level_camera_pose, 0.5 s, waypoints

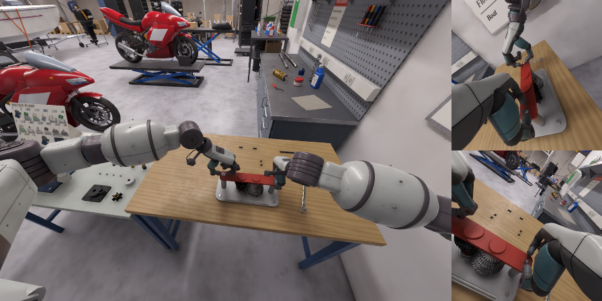R 221 558 387, 1 100 0, 14 0 99, 13, tips 24 34 133, 26 82 136, 8 54 93. L -8 556 417, 0 100 1, -99 1 -11, 13, tips 24 -35 133, 26 -82 135, 9 -54 92. Base. Camera 670, 0 70 72, 100 0 0
R555639347501600500514500599013t500500500i500500500m500500500 L498639354500600501401501489013t500500500i500500500m500500500 B500500500

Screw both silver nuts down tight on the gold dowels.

R568629347501600500507500600014i501501500 L510632353501600501403501476013
